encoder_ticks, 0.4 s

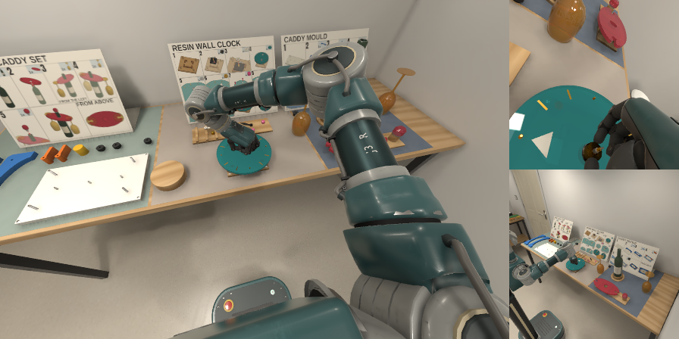R joints 102 14 -117 79 -82 106 -14, 547 -84 40, 0 0 -100, -28 -96 0, 9, tips 17 30 106, 18 64 108, 6 43 68, -10 40 60, -22 40 55. Torso joints 579. Base. Head -14 53. Camera 127 -19 492, 58 -14 -80, -24 -97 0
3213,2206,721,2952,1116,3251,1892,9,17,30,106,18,64,108,6,43,68,-10,40,60,-22,40,55,579,0,0,2048,1892,2648

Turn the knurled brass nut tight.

3289,2300,667,3218,847,3056,1524,12,17,28,106,18,66,108,6,43,68,-10,40,61,-21,40,55,580,0,0,2048,1893,2648
